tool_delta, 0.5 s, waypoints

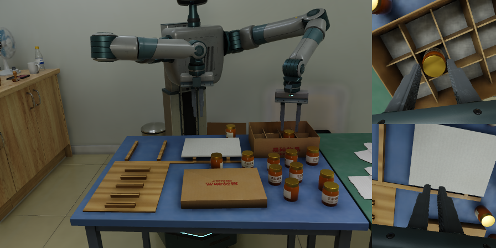R 28 417 1251, -1 100 0, 100 1 -7, 14. L 419 515 1284, 0 100 1, -95 0 32, 47. Base. Camera 603, -2 35 94, 100 5 0

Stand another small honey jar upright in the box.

R500500500 L588492461500500501503 B500500500
